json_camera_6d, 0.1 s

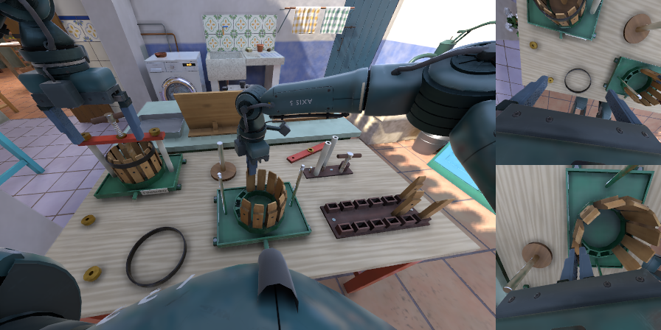R 11 14 506, 0 72 69, 39 64 -67, 6. L -293 -62 346, -1 74 67, 99 -9 11, 110. Base. Head 7 43. Camera 510, 0 -73 -68
{"right": {"position": [0.011, 0.014, 0.506], "rotation": [0.922, -0.268, 0.279, 0.386, 0.637, -0.667], "gripper": 0.006}, "left": {"position": [-0.293, -0.062, 0.346], "rotation": [-0.143, -0.664, 0.734, 0.990, -0.086, 0.115], "gripper": 0.110}, "base": [0.000, 0.000, 0.000], "head": [0.123, 0.749]}

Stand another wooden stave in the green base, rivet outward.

{"right": {"position": [0.011, 0.018, 0.509], "rotation": [0.922, -0.268, 0.278, 0.387, 0.637, -0.667], "gripper": 0.000}, "left": {"position": [-0.293, -0.062, 0.346], "rotation": [-0.143, -0.664, 0.734, 0.990, -0.086, 0.115], "gripper": 0.110}, "base": [0.000, 0.000, 0.000], "head": [0.124, 0.750]}
